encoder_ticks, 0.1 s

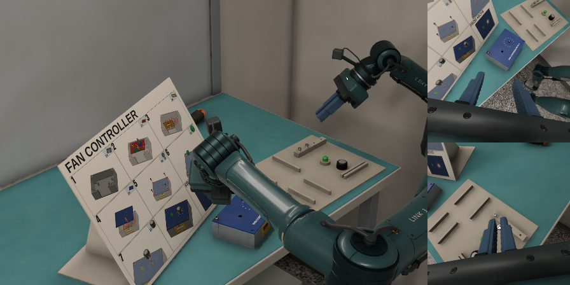R joints 10 46 2 129 -121 81 4, 452 -261 961, 60 36 -71, 48 -87 -3, 8. L joints 100 75 -91 103 -58 69 -47, 463 276 1047, 20 -60 -77, -95 -32 0, 50. Torso joints 373. Base. Camera -11 1272 1783, 39 -78 -49, -90 -44 -2
2161,2573,2075,3515,673,2972,2090,8,3186,2900,1011,3215,1392,2836,1519,50,373,0,0,2048

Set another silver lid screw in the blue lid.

2247,2575,2031,3600,679,3077,2238,0,3186,2900,1011,3215,1392,2836,1519,50,374,0,0,2048
